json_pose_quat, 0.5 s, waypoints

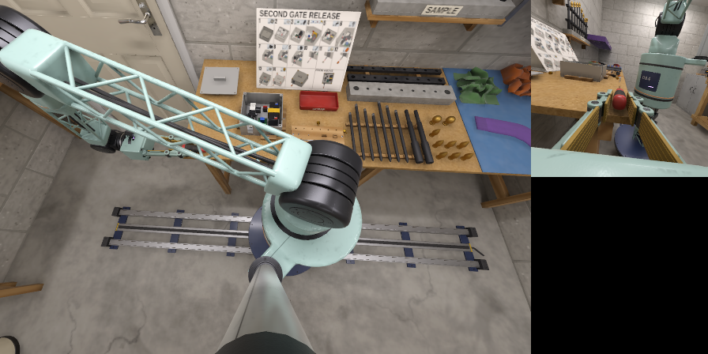R 548 114 840, -75 -66 -7, -66 75 0, 35. Base. Head -45 69. Camera 20 170 1557, 26 -26 -93, -71 -71 0
{"arm": {"position": [0.548, 0.114, 0.840], "rotation": [0.638, 0.260, -0.684, 0.240], "gripper": 0.035}, "base": [0.000, 0.000, 0.000], "head": [-0.787, 1.199]}

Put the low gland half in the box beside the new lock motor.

{"arm": {"position": [0.548, 0.114, 0.845], "rotation": [0.636, 0.261, -0.685, 0.240], "gripper": 0.052}}
